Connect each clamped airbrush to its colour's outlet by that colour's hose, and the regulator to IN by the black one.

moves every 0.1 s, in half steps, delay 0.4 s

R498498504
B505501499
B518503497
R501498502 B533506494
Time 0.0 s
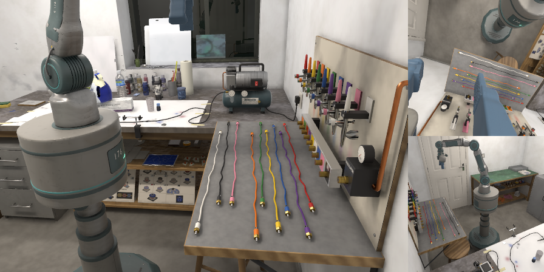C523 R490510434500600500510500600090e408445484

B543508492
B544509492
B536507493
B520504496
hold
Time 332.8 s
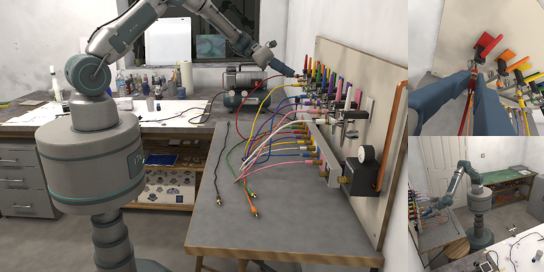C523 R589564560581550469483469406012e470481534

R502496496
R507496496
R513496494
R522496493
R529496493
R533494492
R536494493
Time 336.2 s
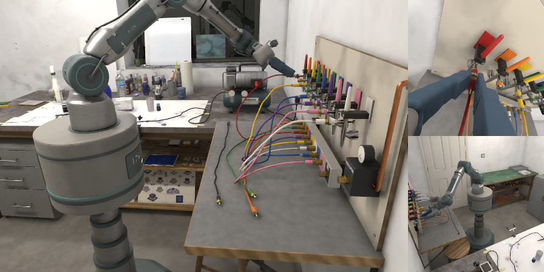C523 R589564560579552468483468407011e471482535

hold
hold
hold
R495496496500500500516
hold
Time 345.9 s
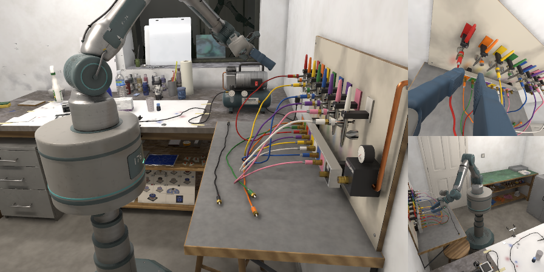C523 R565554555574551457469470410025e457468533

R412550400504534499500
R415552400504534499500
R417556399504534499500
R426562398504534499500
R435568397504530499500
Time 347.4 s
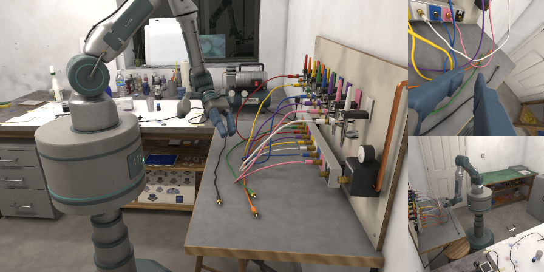C523 R515602485530557424414481452025e468472523

R508530487
hold
hold
R497496499
hold
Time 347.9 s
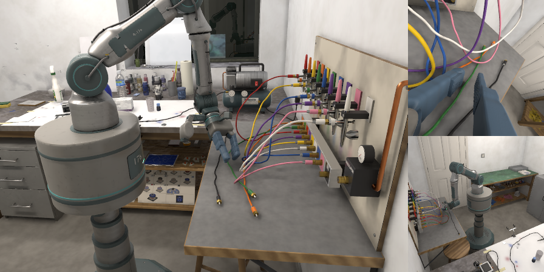C523 R517618474528558423412483455025e482486518

hold
R499498498
R502498499
hold
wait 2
R499512491500506500500
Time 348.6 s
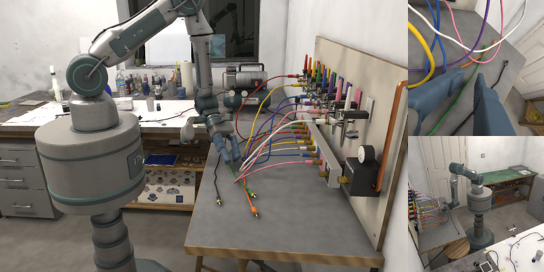C523 R517619474528558424412483455025e484488518

R502526484500510500500
R502530484500508500500
R500524493500504500491
R500514500499502503500
R504508502497500507476
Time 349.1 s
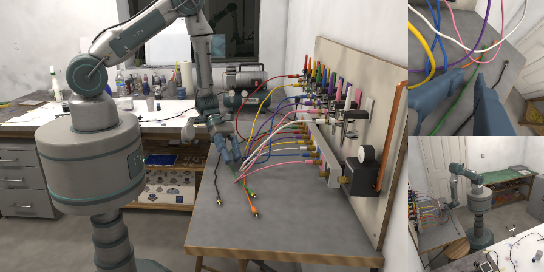C523 R517620474527558423412483456025e484489518

R508508504495498515500
R509504503493498519500
R509504503
R508504504501498504500
R507504503
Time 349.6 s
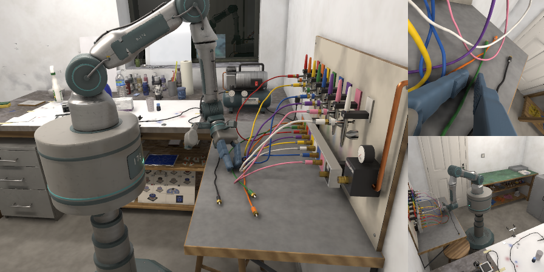C523 R519625472523557421410481460004e488494518

hold
hold
R504504517
R499504532
R494502542
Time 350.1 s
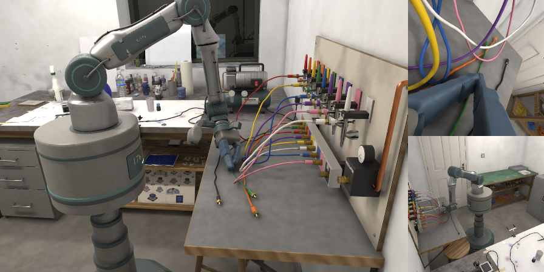C523 R519625473517556419413470461000e489496518

R490502550
R488502547
R489502541
R492502524
R494502513
hold
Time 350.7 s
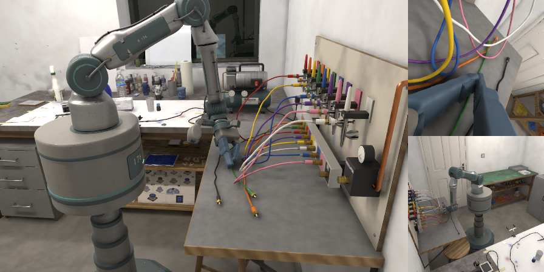C523 R519625478518555419413471461000e487497523

hold
R498492501508504497510
R498482497516508495507
R500474486522512490500
R503480476526514488500
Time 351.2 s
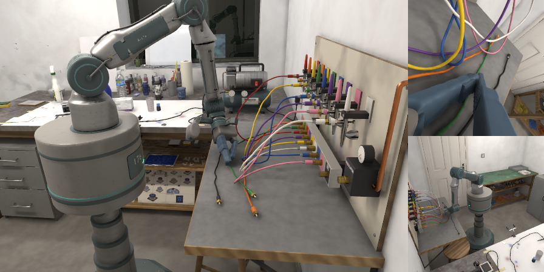C523 R518625483518556419413471461000e485496526

R506488470529516486500
R506496470529514486500
R505500471526512488500
R505500475522510490500
R503504483516506492500
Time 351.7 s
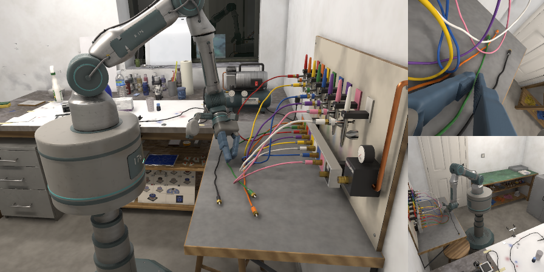C523 R518622481516565426408482464004e483488520

R501508490508504495500
R499512496503502498500
R500512500
hold
R497502499
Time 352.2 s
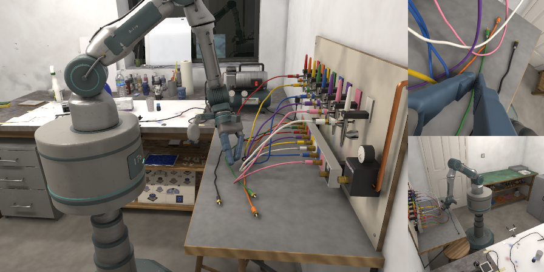C523 R520622475517578440404498472004e481481507

hold
hold
R498500518
R496498541
R497498557500502500500
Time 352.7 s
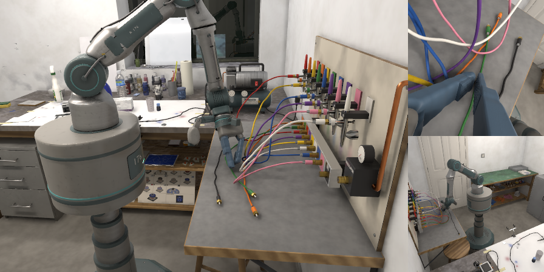C523 R520625474517579441404500472004e483482507

R496500560
R497500562
R497498562502502499500
R499498560
R501500559
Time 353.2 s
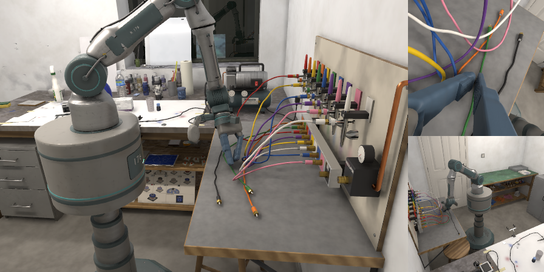C523 R520625481516579441404500473004e482483512

R500500558501498502500
R501498559501496502500
R502496558500494500500
R504496560502492499500
R504498560502492499500
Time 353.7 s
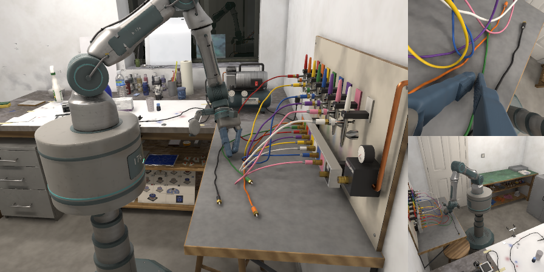C523 R520625497516579440403500474004e479484523

R504498557500492500500
R504498550500494500500
R503498541502494499500
R501498523
hold
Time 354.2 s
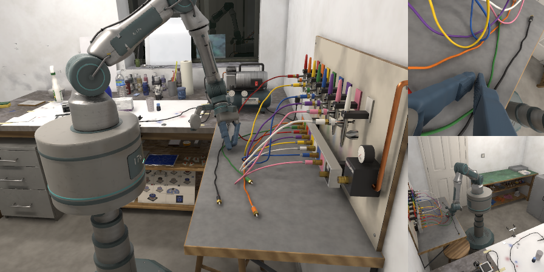C523 R521625513519579441405500469004e476486532

hold
hold
R492476488
R485458474
R482460440504502502500
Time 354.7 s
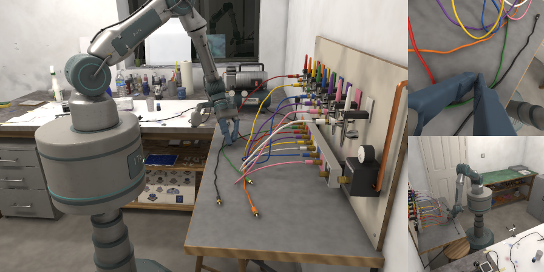C523 R522625522521579442406500466004e474488537

R484478410508504504500
R487492393509506503500
R487496393509506503500
R489498404508506502500
R494500415506504501500
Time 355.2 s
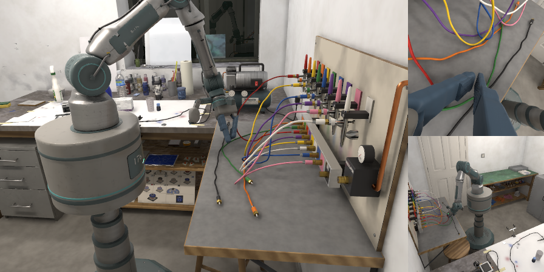C523 R520619517521580443406500466004e472481532

R502506430503502501500
R509508437
R510510446
R509506456
R502502474500500500500
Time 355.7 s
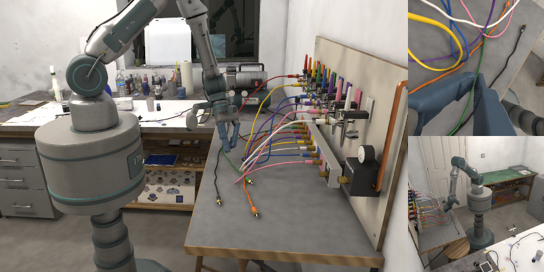C523 R518619491516585449405500470004e475475513

R499500491
hold
hold
hold
R508508495
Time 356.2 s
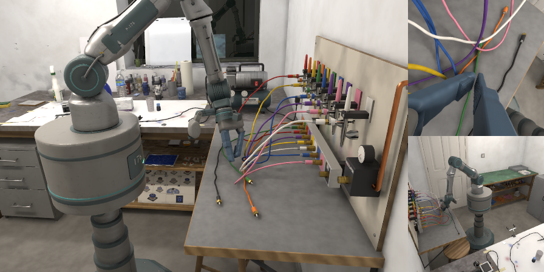C523 R521621479515585450405500470004e478476505

R518516491
R516520492
R507516496
R499508498
hold
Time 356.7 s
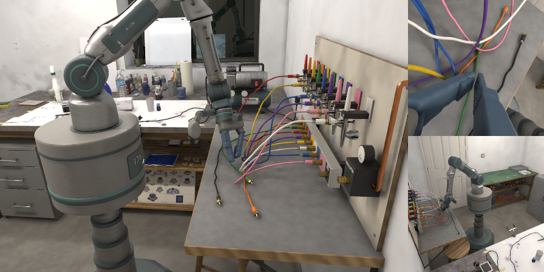C523 R521622478516585449405500470004e479477505

hold
hold
R497502502
R493502514
R488502532
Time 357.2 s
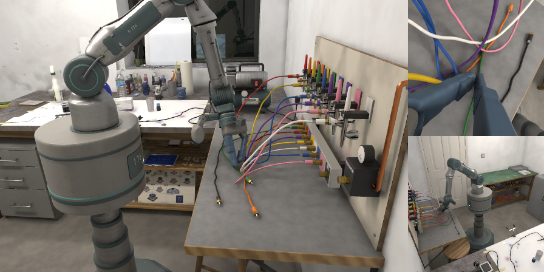C523 R524625477515585449405500470004e482480504

R484502544
R483502550
R481502551
R481502551
R481502551
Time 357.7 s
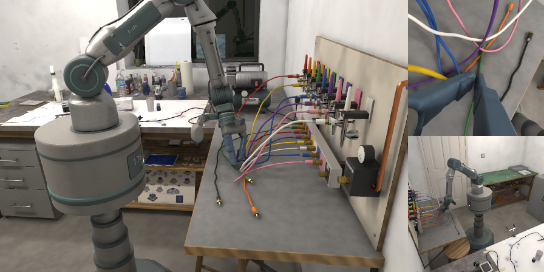C523 R523625480516585449405500470004e482480506

R483502550
R483502550
R480502549
R480502549
R481502548
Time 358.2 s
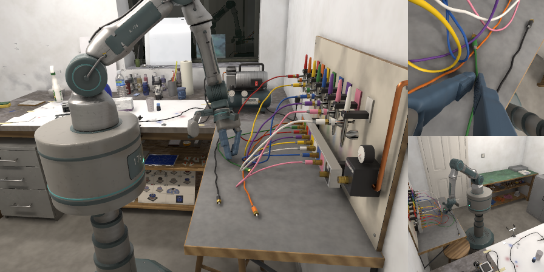C523 R519625492516584449405500470004e479480515

R484502544
R485502539
R489502524
hold
hold
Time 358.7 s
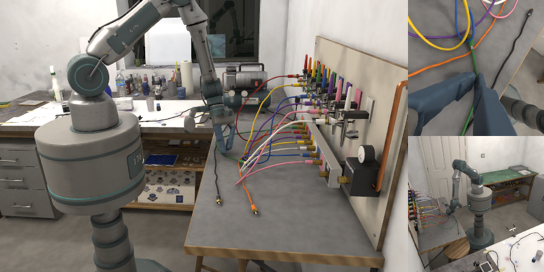C523 R515625505516584449405500470004e476481524

hold
R498482497493494500518
R500466488486486500500
R507462474476476499500
R516472458470470498500
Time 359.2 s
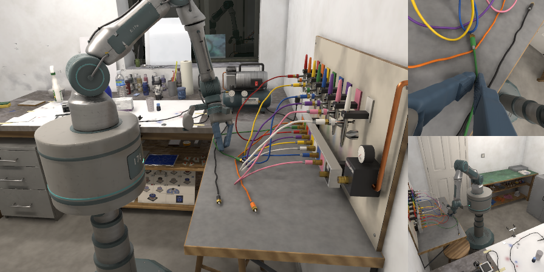C523 R513625510516585449405500470004e474481527

R525486450466466496500
R527496446465466494500
R528500448466466491500
R526500452469468489500
R519498464477474491500
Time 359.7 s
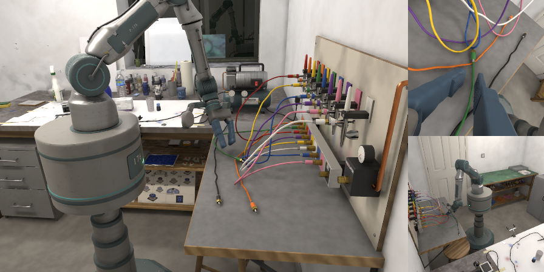C523 R516619504526574438412493454022e472480529

R512498475484482494500
R506496487491490497500
R501498494496496498500
hold
hold
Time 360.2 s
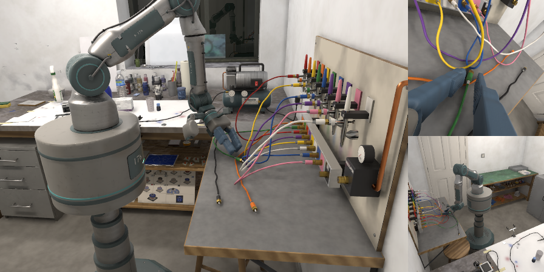C523 R523619493548555432426484434022e479489530

R507506488500506500497
R515516478500512500500
R516522477500514500500
R511520483500510500500
R504518492
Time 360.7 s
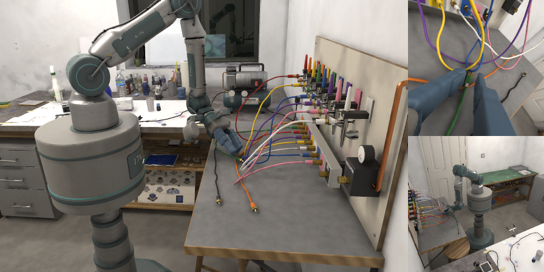C523 R524619492551553432428483433022e480491530

R501518497500502500490
R500512500497500502500
R500510500497500507500
R500510500
R500510500502500503497
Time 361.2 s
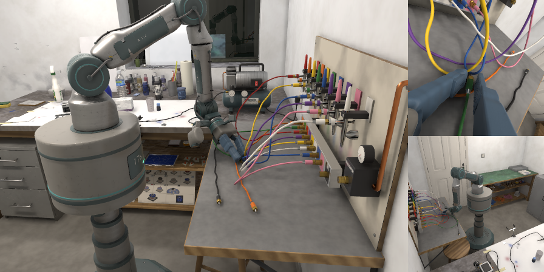C523 R527624488545552427422482439015e484496528

R500510500503500501497
R500510500503500501497
R500510500504498499497
R500510500504498499497
R500510500503500498497
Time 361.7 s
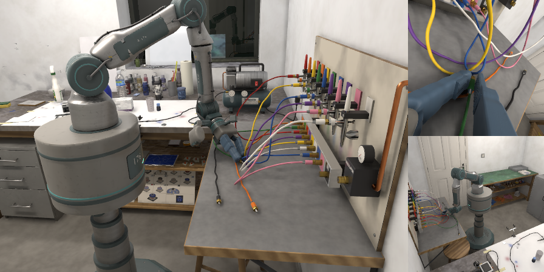C523 R527624488543551426423478441012e485498529

R500510500502500499497
R500510500504500499497
R500510500504498499497
R500510500504498499497
R500510500504500499497
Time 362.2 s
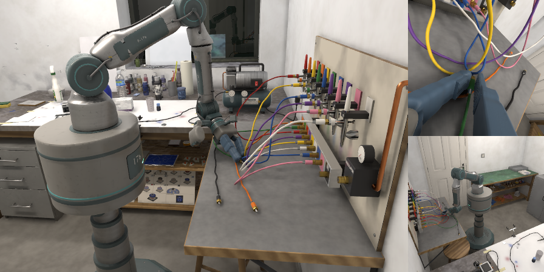C523 R527624488543551425423478441012e485498529

R500510500504500499505
R498506501
R488486515
R473460528503498501500
R462416525499498503500
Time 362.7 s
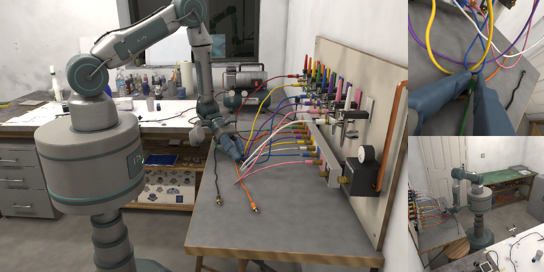C523 R527624488543551425423478441012e485498529

R458384513494496506500
R468368506493490507500
R481366508493484507500
R501366516491478508500
R520366523490472507500
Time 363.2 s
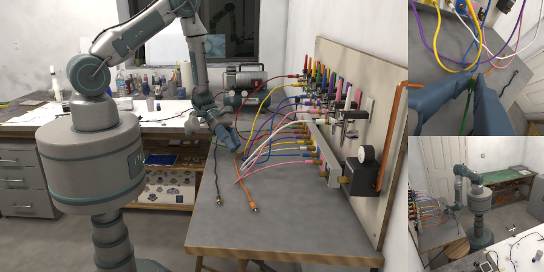C523 R522613493543552427424477439012e479489531

R541372526491464504500
R559380524492460503500
R586404518494458502500
R610430514496456498500
R628462509499456496500
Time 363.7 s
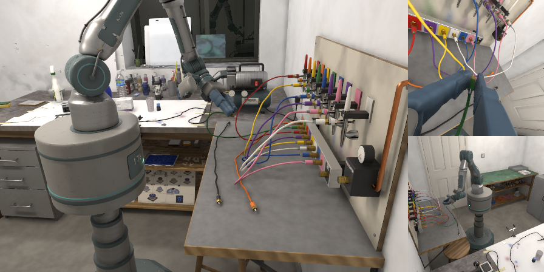C523 R522580497553551432439467428012e456462522

R632486504502460496500
R628500497505468497500
R615506493507476496500
R592508490507484496500
R568508491505490497500
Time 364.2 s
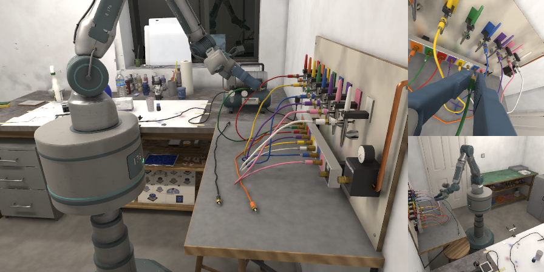C523 R548561502574549455470464411012e446453509

R548502493
R537500495
R519500497
hold
hold
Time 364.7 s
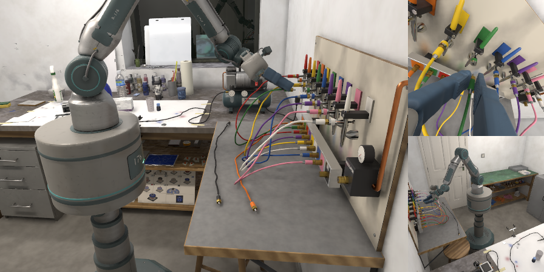C523 R574563500582549470484468406012e459459504

hold
R499498498
hold
R502498499
R507500500501500497500
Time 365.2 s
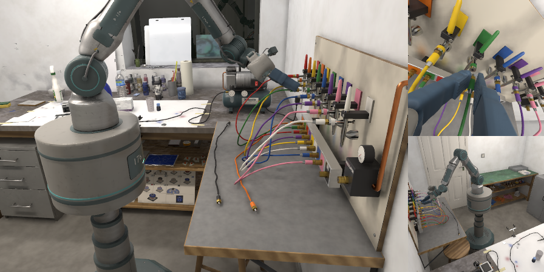C523 R577563500582549470484469406012e462461504

R510502501
R512502500
R508498497
R508496497
R509496496499500498490
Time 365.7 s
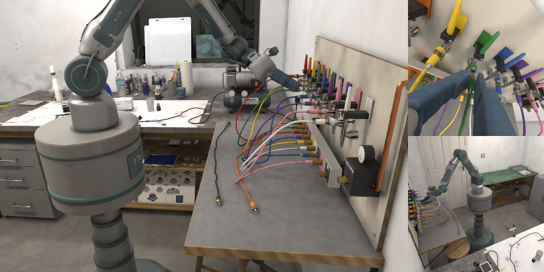C523 R579564500582548470484469406012e463462504

R514496496
R518496495
R522498493502500499500
R524498493
R529498493
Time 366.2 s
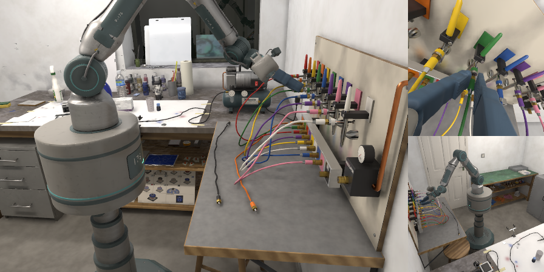C523 R581564500582548470484469406012e465463504

R529496493
R533496492
R535496491
hold
R531496492
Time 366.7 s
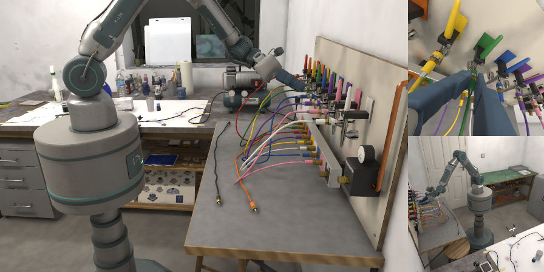C523 R583564500582549470484469406011e466464504

R520496494
R511498495499500496506
R501498497
R495498496
R495498496
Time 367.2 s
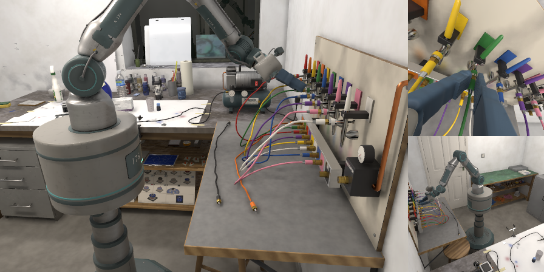C523 R583564500582549470485469406011e466465504

hold
hold
hold
hold
R495498496500502500510
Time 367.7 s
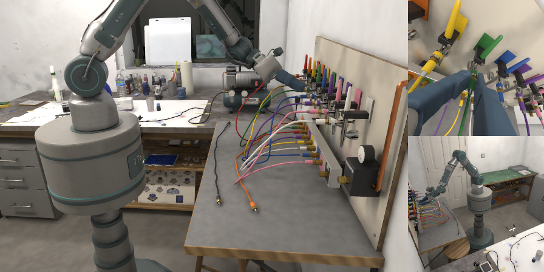C523 R583564500583548471485469406012e465463504

hold
hold
hold
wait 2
R494488499
R484464498
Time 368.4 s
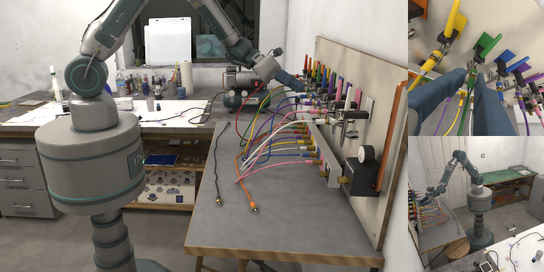C523 R582564500582548470484469406022e465463504

R466448491500504500503
R440448477498510501500
R417460461498518504500
R397468448498526504500
R388474435498530504500
R390480419496528505500
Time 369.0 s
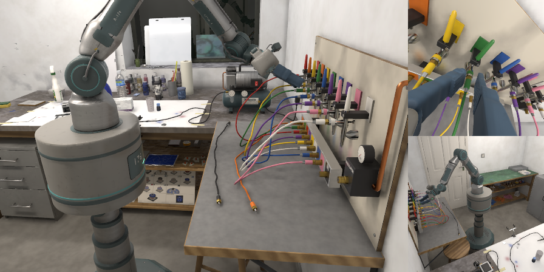C523 R579559499582548469483469406022e460460503

R403488403496526505500
R417496389498524504500
R431502380499522503500
R438506376498520501500
R439508375498518501500
